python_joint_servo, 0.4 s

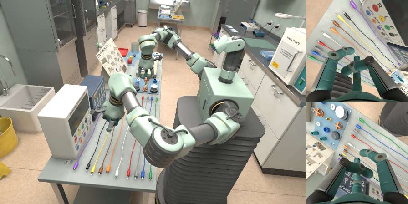R joints 121 37 -98 112 -120 137 111, 418 -223 1078, 0 -29 -96, 0 96 -29, 24, tips 0 29 102, 14 8 147, -14 8 147. L joints 107 43 -88 102 -122 108 9, 544 206 1045, 28 -6 -96, 92 -28 29, 24, tips 0 -29 103, 14 -8 147, -14 -8 147. Torso joints 308. Base. Camera 357 798 1614, 0 -82 -58, -100 -6 7
right.servo_j([2.109, 0.648, -1.713, 1.955, -2.092, 2.384, 1.941])
right.gripper.move(0.024)
right.move_thumb(0.000, 0.029, 0.102)
right.move_index(0.014, 0.008, 0.147)
right.move_middle(-0.014, 0.008, 0.147)
left.servo_j([1.862, 0.753, -1.537, 1.789, -2.132, 1.882, 0.151])
left.gripper.move(0.024)
left.move_thumb(0.000, -0.029, 0.103)
left.move_index(0.014, -0.008, 0.147)
left.move_middle(-0.014, -0.008, 0.147)
torso.move(0.308)
base.move(0.000, 0.000, 0.000)

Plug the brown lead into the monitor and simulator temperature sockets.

right.servo_j([2.043, 0.547, -1.878, 1.840, -2.226, 2.334, 1.897])
right.move_index(0.013, 0.008, 0.147)
right.move_middle(-0.013, 0.008, 0.147)
left.servo_j([1.806, 0.716, -1.602, 1.916, -2.471, 2.000, 0.857])
left.move_index(0.013, -0.008, 0.147)
left.move_middle(-0.013, -0.008, 0.147)
